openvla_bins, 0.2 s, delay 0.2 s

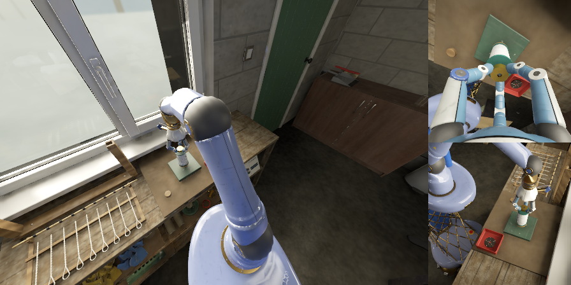R -178 30 742, -1 69 73, 80 -43 41, 27, tips 0 -21 146, 18 11 146, -19 11 146. Base. Camera 744, 0 -68 -73

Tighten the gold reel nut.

128 128 128 128 153 156 22 128 126 129 130 130 130 126 129 130 128 128 128
